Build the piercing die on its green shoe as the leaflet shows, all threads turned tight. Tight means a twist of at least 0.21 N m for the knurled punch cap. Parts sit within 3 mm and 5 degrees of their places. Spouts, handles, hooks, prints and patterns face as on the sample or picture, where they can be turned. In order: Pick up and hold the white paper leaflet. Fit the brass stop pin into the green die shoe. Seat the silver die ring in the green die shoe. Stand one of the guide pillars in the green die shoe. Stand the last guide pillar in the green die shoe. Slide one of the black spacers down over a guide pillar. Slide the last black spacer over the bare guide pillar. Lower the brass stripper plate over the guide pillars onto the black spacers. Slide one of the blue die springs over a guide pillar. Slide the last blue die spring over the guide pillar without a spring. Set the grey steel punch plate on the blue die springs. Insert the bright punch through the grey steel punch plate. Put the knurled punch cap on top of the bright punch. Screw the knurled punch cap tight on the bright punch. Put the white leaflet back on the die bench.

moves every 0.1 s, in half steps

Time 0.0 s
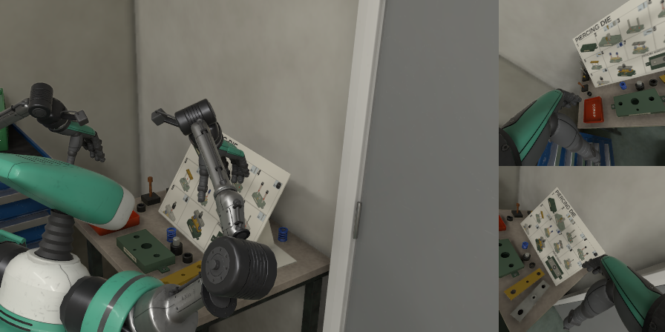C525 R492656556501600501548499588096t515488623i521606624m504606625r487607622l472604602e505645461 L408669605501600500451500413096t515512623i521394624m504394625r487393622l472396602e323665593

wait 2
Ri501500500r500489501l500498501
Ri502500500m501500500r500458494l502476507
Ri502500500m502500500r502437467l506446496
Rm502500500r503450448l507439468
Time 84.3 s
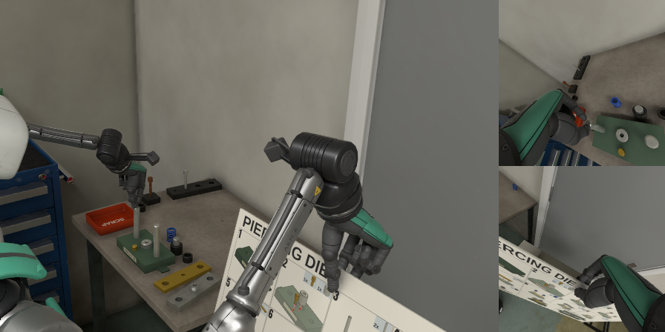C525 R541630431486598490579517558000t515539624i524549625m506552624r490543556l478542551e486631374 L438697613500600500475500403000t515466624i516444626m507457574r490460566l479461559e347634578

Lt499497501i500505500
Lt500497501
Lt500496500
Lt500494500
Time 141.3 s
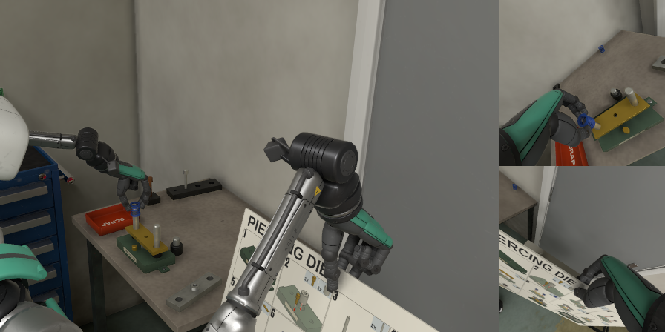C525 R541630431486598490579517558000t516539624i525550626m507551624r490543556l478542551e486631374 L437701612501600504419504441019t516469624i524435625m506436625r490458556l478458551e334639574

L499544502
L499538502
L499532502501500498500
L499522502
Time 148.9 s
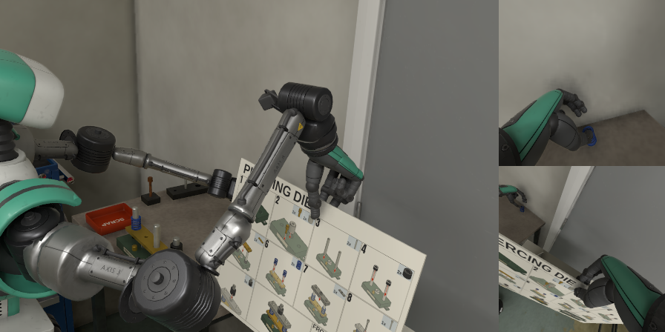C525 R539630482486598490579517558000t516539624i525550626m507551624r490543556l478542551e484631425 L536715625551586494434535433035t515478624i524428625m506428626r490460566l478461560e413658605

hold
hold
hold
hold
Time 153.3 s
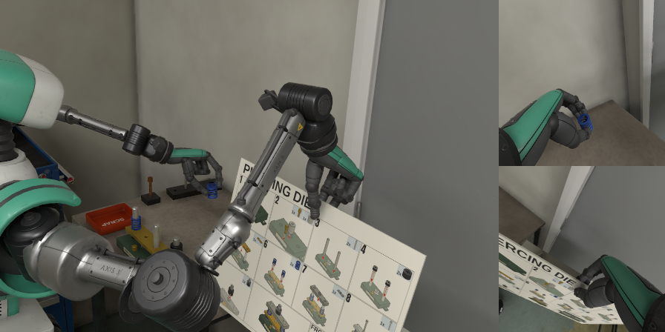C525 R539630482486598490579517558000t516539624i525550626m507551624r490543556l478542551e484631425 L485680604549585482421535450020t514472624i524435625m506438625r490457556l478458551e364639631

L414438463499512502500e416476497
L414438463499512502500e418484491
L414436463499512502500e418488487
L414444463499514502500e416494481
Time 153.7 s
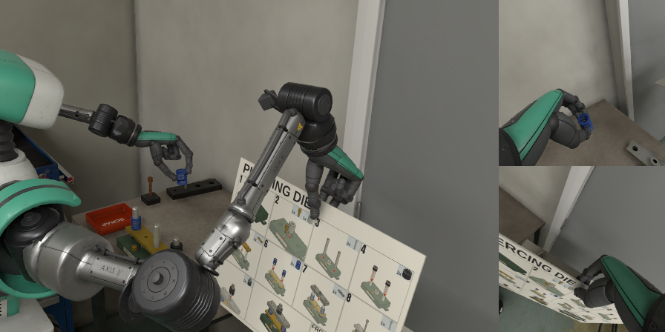C525 R539630482486598490579517559000t516539624i525550626m507551624r490543556l478542551e484631426 L466667596547586478417534457020t514472624i524435625m506438625r490457556l478458551e346636629

L417478464499516502500
L426516468499518502500
L452560480499516502500
L481588493498512499500
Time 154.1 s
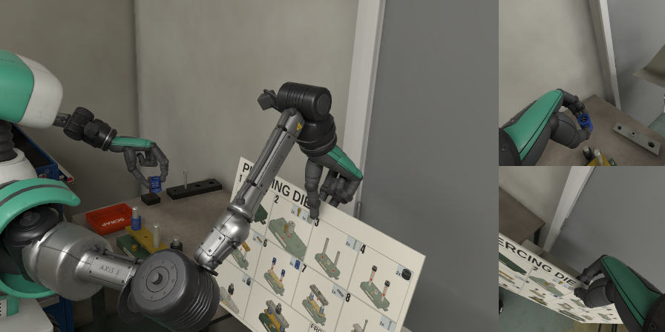C525 R539630482486598490579517559000t516539624i525550626m507551624r490543556l478542551e484631425 L453673590544586473412534466020t514472624i524435625m506438625r490457556l478458551e330639624

L498590499
L502574501
L500550500
L497530501
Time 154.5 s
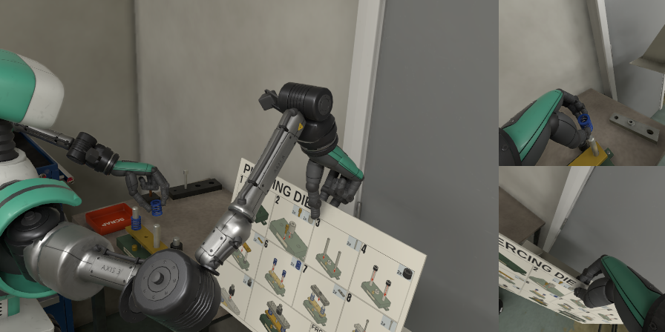C525 R540630482486598490579517558000t516539624i525550626m507551624r490543556l478542551e484631425 L453687590543586472412534468020t514472624i524435625m506438625r490457556l478458551e331642625

L497514501
hold
hold
hold
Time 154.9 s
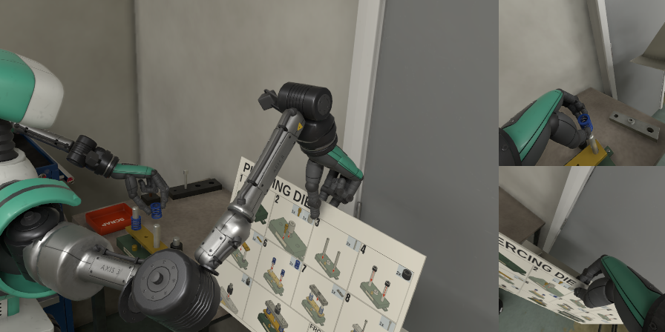C525 R539630482486598490579517559000t516539624i525550626m507551624r490543556l478542551e484631425 L453689590543586472412534468020t514472624i524435625m506438625r490457556l478458551e331643625

hold
hold
hold
L500510500499500506500
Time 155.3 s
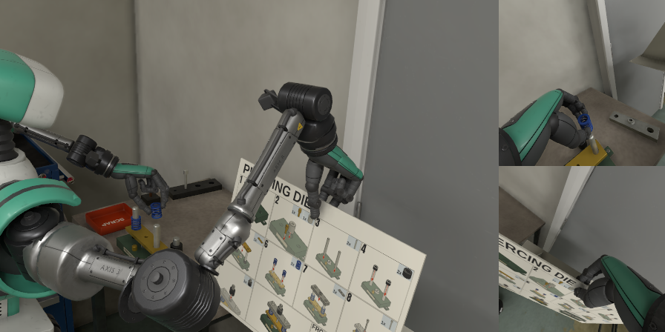C525 R539630482486598490579517558000t516539624i525550626m507551624r490543556l478542551e484631425 L453689590543586472411533468020t514472624i524435625m506438625r490457556l478458551e331643625

L503518499499500511500
L503522499499500513500
L502520501497500512500
L500518500
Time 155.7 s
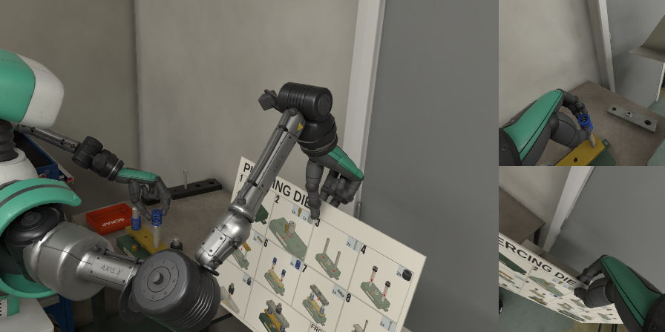C525 R540630482486598490579517558000t516539624i525550626m507551624r490543556l478542551e484631425 L454694590535589471409525467020t514472624i524435625m506438625r490457556l478458551e335643626

L499514502
L498512499499500502500
L498510499
hold
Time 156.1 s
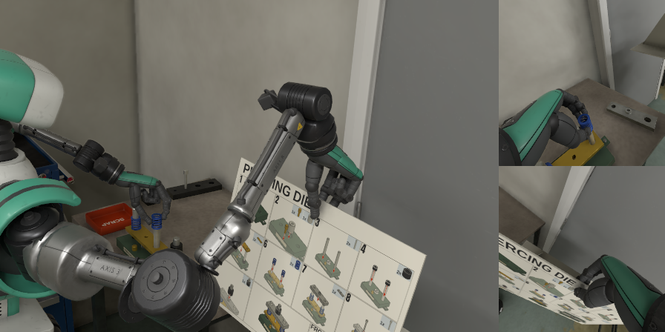C525 R539630482486598490579517558000t516539624i525550626m507551624r490543556l478542551e484631425 L454697590534589470409524467020t514472624i524435625m506438625r490457556l478458551e336643627

L499502502
hold
L498500499
hold
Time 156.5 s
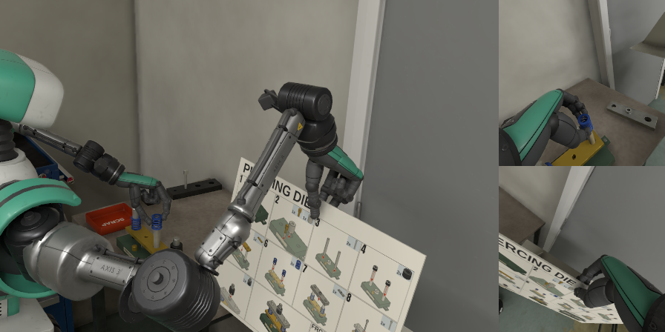C525 R539630482486598490579517558000t516539624i525550626m507551624r490543556l478542551e484631425 L454697590534589470409524467020t514472624i524435625m506438625r490457556l478458551e336643627

L498502499
L497516501
L499532502e507502503
L499542502e514502504
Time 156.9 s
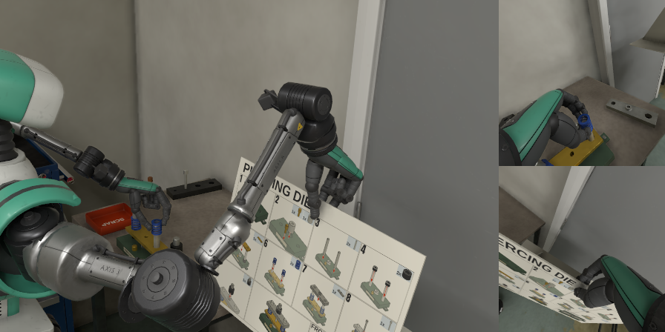C525 R539630482486598490579517558000t516539624i525550626m507551624r490543556l478542551e484631425 L454702590534589470409524467020t514472624i524435625m506438625r490457556l478458551e337644627

L499542502e512508503
L498538499
L497532501
L497522501501498498500
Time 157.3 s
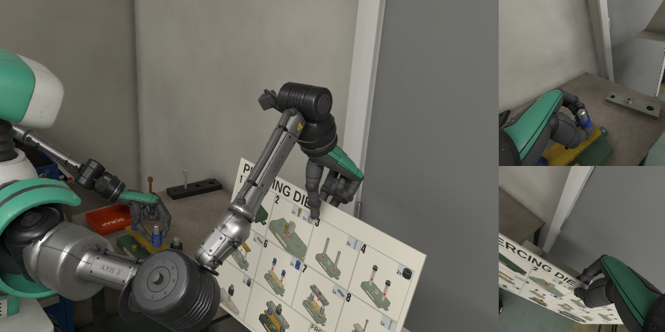C525 R539630482486598490579517558000t516539624i525550626m507551624r490543556l478542551e484631425 L453710590534589470409524467020t514472624i524435625m506438625r490457556l478458551e339646627

L500512500
L500506500
Lt503482495
hold
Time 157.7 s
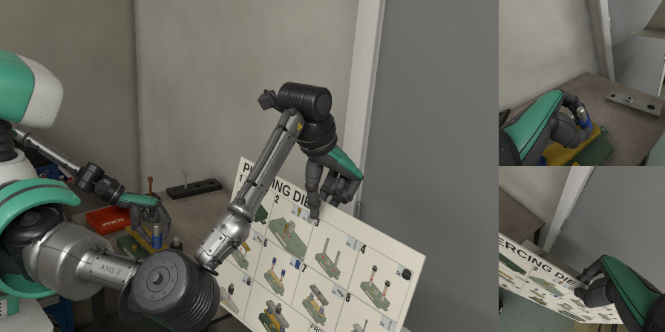C525 R539630482486598490579517559000t516539624i525550626m507551624r490543556l478542551e484631425 L453711590535589471409525467020t515472624i524435625m506438625r490457556l478458551e339647627

hold
L500500500t501491498i500504499m500504499
L500498500t499500500i500501500m500500501
Lt500501500i500499500m500499500
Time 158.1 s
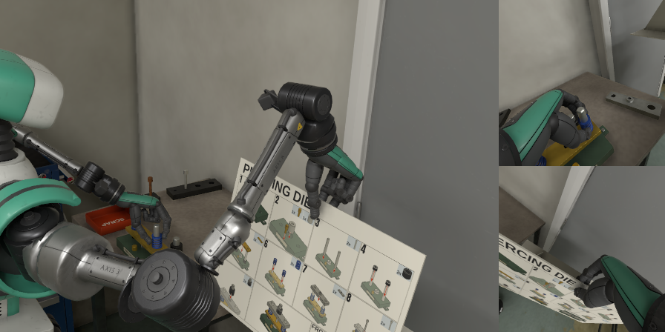C525 R539630482486598490579517558000t516539624i525550626m507551624r490543556l478542551e484631425 L453711590535589471409525467022t515473624i524435625m506438625r490457556l478458551e339647627

Lt500501500i500498500m500498500
Lt500501500i500497500m500497500
Lt500502500i500497500m500497500
Lt500505500i500495500m500493500r500500503l501502502
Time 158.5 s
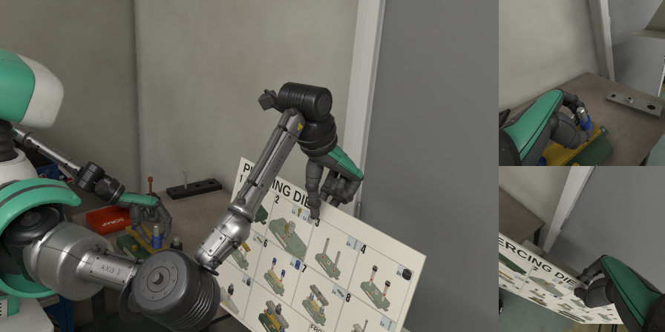C525 R539630482486598490579517558000t516539624i525550626m507551624r490543556l478542551e484631425 L453711590535589471409525467027t515475625i524432625m506435626r490457556l478458551e339647627

Li500497500r500501504l500501503
Lt500502500r500503505l501502506
Lm500498500r500502505l500501504
Lr500500504
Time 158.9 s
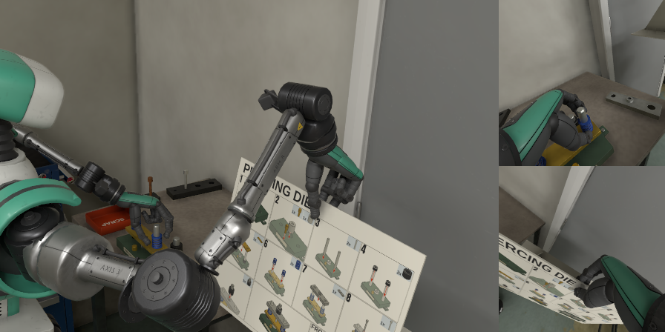C525 R539630482486598490579517558000t516539624i525550626m507551624r490543556l478542551e484631425 L453711590535589471409525467035t514478624i524429625m506428625r490460562l478460557e339647627

Li500499500r500499503l500500502
L498498499r500500502
Lr500500502
L498500499l500500501
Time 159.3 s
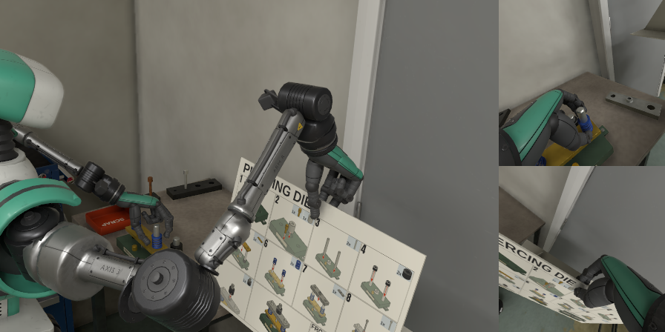C525 R539630482486598490579517558000t516539624i525550626m507551624r490543556l478542551e484631425 L453711590535589471409525467036t514478624i524428625m506428625r490459565l478460558e339647627

Lr500500501
Ll501500501
hold
L498488499
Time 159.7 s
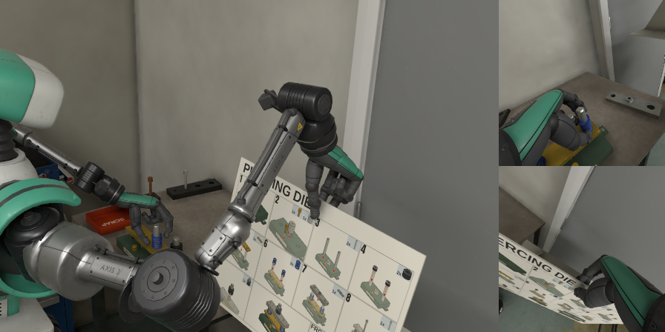C525 R539630482486598490579517558000t516539624i525550626m507551624r490543556l478542551e484631425 L453711590535589471409525467036t514478624i524428625m506428625r490459566l479461559e339647627

L498468499
L500442500501504503500
L501420498503510503500
L512430483507524508500t501505500i500495500m500494500
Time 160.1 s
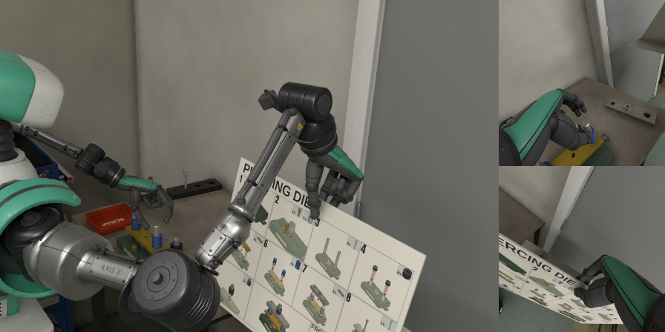C525 R539630482486598490579517559000t516539624i525550626m507551624r490543556l478542551e484631425 L454697590532590471407524472036t515478624i524428625m506428625r490459566l479461559e337643627

L534466460515542511500t501510500i500490500m500490500e571464517
L553500441520552514500t500509500
L562524432523552513500
L562536427522550510500t500502500
